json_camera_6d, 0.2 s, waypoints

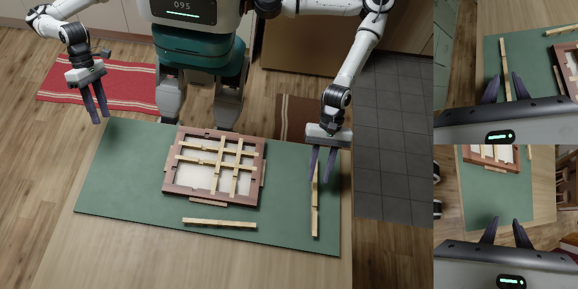R -365 -87 1200, 16 87 46, -36 49 -80, 40. L 314 101 1178, -9 91 41, -99 -13 7, 36. Base. Camera 1132, 0 -52 -85
{"right": {"position": [-0.365, -0.087, 1.200], "rotation": [0.921, 0.034, -0.389, -0.355, 0.486, -0.799], "gripper": 0.040}, "left": {"position": [0.314, 0.101, 1.178], "rotation": [-0.114, 0.401, -0.909, -0.989, -0.128, 0.068], "gripper": 0.036}, "base": [0.000, 0.000, 0.000]}

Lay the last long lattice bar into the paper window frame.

{"right": {"position": [-0.365, -0.087, 1.200], "rotation": [0.920, 0.026, -0.391, -0.352, 0.493, -0.796], "gripper": 0.040}, "left": {"position": [0.313, 0.102, 1.180], "rotation": [-0.118, 0.401, -0.908, -0.989, -0.129, 0.072], "gripper": 0.036}, "base": [0.001, 0.000, -0.001]}
